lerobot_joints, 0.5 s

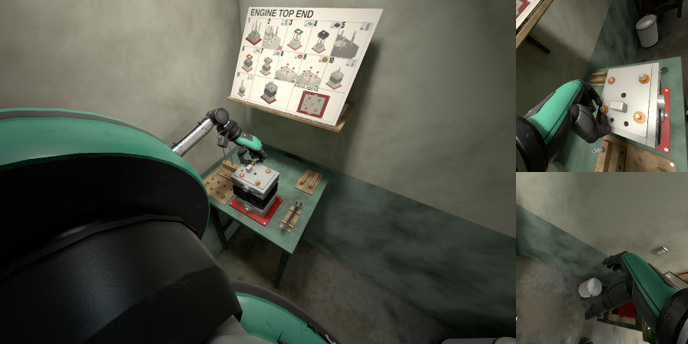R joints 18 73 28 112 78 -103 14, 377 -440 493, 0 0 -100, 100 0 0, 96, tips 15 -12 123, 21 106 124, 4 106 125, -13 107 122, -28 104 102. L joints -5 48 18 100 76 -78 -46, 410 411 184, 0 0 -100, -74 67 0, 10, tips 17 -29 106, 18 -65 108, 6 -43 74, -10 -40 66, -22 -40 59. Torso joints 405. Base. Head 43 45. Camera 63 56 641, 51 48 -71, 68 -73 -1
{"right_j1.pos": 17.9, "right_j2.pos": 72.8, "right_j3.pos": 28.1, "right_j4.pos": 112.4, "right_j5.pos": 77.6, "right_j6.pos": -103.0, "right_j7.pos": 13.9, "right_grip.pos": 100, "right_thumb_x.pos": 14.9, "right_thumb_y.pos": -12.0, "right_thumb_z.pos": 123.1, "right_index_x.pos": 21.1, "right_index_y.pos": 105.6, "right_index_z.pos": 124.2, "right_middle_x.pos": 3.9, "right_middle_y.pos": 106.3, "right_middle_z.pos": 125.3, "right_ring_x.pos": -12.6, "right_ring_y.pos": 106.7, "right_ring_z.pos": 121.6, "right_little_x.pos": -28.2, "right_little_y.pos": 104.4, "right_little_z.pos": 102.2, "left_j1.pos": -5.2, "left_j2.pos": 48.4, "left_j3.pos": 18.1, "left_j4.pos": 100.0, "left_j5.pos": 76.1, "left_j6.pos": -78.1, "left_j7.pos": -45.6, "left_grip.pos": 10, "left_thumb_x.pos": 17.1, "left_thumb_y.pos": -29.5, "left_thumb_z.pos": 106.3, "left_index_x.pos": 17.7, "left_index_y.pos": -65.0, "left_index_z.pos": 107.9, "left_middle_x.pos": 6.3, "left_middle_y.pos": -43.1, "left_middle_z.pos": 73.8, "left_ring_x.pos": -9.9, "left_ring_y.pos": -40.4, "left_ring_z.pos": 65.9, "left_little_x.pos": -21.7, "left_little_y.pos": -39.5, "left_little_z.pos": 59.3, "t1.pos": 405.3, "forward.pos": 0.0, "left.pos": 0.0, "turn_left.pos": 0.0, "pan.pos": 43.0, "tilt.pos": 44.9}

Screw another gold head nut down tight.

{"right_j1.pos": 17.9, "right_j2.pos": 72.7, "right_j3.pos": 28.2, "right_j4.pos": 112.4, "right_j5.pos": 77.6, "right_j6.pos": -103.0, "right_j7.pos": 13.9, "right_grip.pos": 100, "right_thumb_x.pos": 14.9, "right_thumb_y.pos": -12.0, "right_thumb_z.pos": 123.1, "right_index_x.pos": 21.1, "right_index_y.pos": 105.6, "right_index_z.pos": 124.3, "right_middle_x.pos": 3.9, "right_middle_y.pos": 106.3, "right_middle_z.pos": 125.3, "right_ring_x.pos": -12.6, "right_ring_y.pos": 106.7, "right_ring_z.pos": 121.6, "right_little_x.pos": -28.2, "right_little_y.pos": 104.3, "right_little_z.pos": 102.2, "left_j1.pos": -7.7, "left_j2.pos": 47.4, "left_j3.pos": 19.9, "left_j4.pos": 103.0, "left_j5.pos": 72.6, "left_j6.pos": -75.8, "left_j7.pos": -39.8, "left_grip.pos": 1, "left_thumb_x.pos": 17.1, "left_thumb_y.pos": -32.6, "left_thumb_z.pos": 106.4, "left_index_x.pos": 18.7, "left_index_y.pos": -57.5, "left_index_z.pos": 108.0, "left_middle_x.pos": 6.3, "left_middle_y.pos": -43.2, "left_middle_z.pos": 74.0, "left_ring_x.pos": -10.0, "left_ring_y.pos": -40.2, "left_ring_z.pos": 65.2, "left_little_x.pos": -21.3, "left_little_y.pos": -39.5, "left_little_z.pos": 58.6, "t1.pos": 405.3, "forward.pos": 0.0, "left.pos": 0.0, "turn_left.pos": 0.0, "pan.pos": 43.0, "tilt.pos": 44.9}
